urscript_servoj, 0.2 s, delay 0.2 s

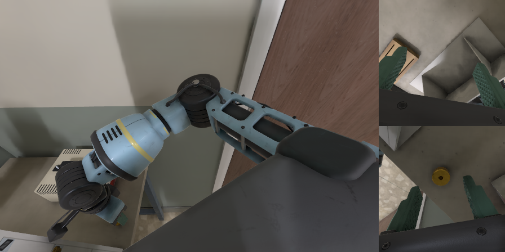R joints 101 -1 -107 95 86 -73 -28, 351 80 57, 0 0 -100, 82 58 0, 56. L joints 128 79 -87 123 109 -109 48, 328 381 322, 0 0 -100, 0 -100 0, 90. Torso joints 489. Base. Camera 121 -42 565, 61 -36 -70, -51 -86 0
servoj([1.7701, -0.0222, -1.8682, 1.6542, 1.4963, -1.2777, -0.4910]) # right
rq_move(125) # right
servoj([2.2323, 1.3795, -1.5137, 2.1458, 1.8983, -1.9049, 0.8293]) # left
rq_move(46) # left
set_torso([0.489])
set_base([0.000, 0.000, 0.0000])

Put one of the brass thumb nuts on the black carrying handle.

servoj([1.7270, -0.0420, -1.9265, 1.6104, 1.4576, -1.2216, -0.4963]) # right
set_base([0.000, 0.000, -0.0001])
